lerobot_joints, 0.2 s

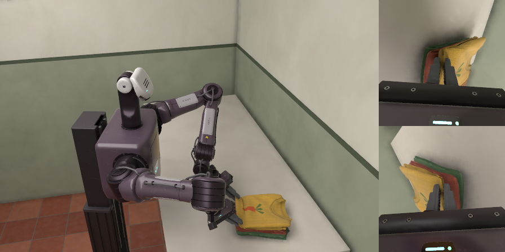R joints 106 24 -129 128 -49 -55 91, 461 -65 67, 72 14 -68, -69 4 -73, 6. L joints 104 28 -128 130 -53 -57 93, 457 85 67, 73 -11 -67, 68 7 73, 7. Torso joints 682. Base. Camera 367 -1083 1087, -8 87 -49, 100 8 -2
{"right_j1.pos": 105.7, "right_j2.pos": 24.4, "right_j3.pos": -129.2, "right_j4.pos": 127.9, "right_j5.pos": -49.1, "right_j6.pos": -54.7, "right_j7.pos": 91.2, "right_grip.pos": 6, "left_j1.pos": 103.8, "left_j2.pos": 28.4, "left_j3.pos": -127.6, "left_j4.pos": 129.5, "left_j5.pos": -53.1, "left_j6.pos": -56.7, "left_j7.pos": 92.6, "left_grip.pos": 6, "t1.pos": 681.9, "forward.pos": 0.0, "left.pos": 0.0, "turn_left.pos": 0.0}

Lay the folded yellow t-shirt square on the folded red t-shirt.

{"right_j1.pos": 105.5, "right_j2.pos": 24.4, "right_j3.pos": -129.7, "right_j4.pos": 127.8, "right_j5.pos": -48.3, "right_j6.pos": -55.0, "right_j7.pos": 90.7, "right_grip.pos": 6, "left_j1.pos": 103.2, "left_j2.pos": 28.0, "left_j3.pos": -127.7, "left_j4.pos": 129.3, "left_j5.pos": -53.2, "left_j6.pos": -57.3, "left_j7.pos": 92.9, "left_grip.pos": 5, "t1.pos": 681.8, "forward.pos": 0.0, "left.pos": -0.1, "turn_left.pos": 0.0}
